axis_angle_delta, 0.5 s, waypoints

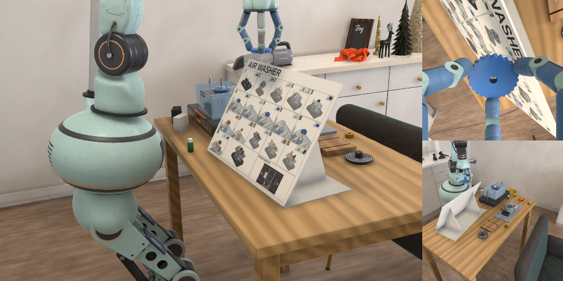R 306 -220 322, 0 -1 -100, 62 -78 1, 51, tips 0 -32 147, 29 17 147, -30 17 146. Base. Camera -182 -1335 496, 28 90 -34, 95 -31 -4

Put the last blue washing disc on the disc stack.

position: 4.6 18.9 -1.4; rotation: 0.95 -0.30 0.03 0.6; gripper: 3.6; thumb: 0.0 0.3 -0.1; index: -0.4 -0.3 -0.1; middle: 0.4 -0.3 -0.1
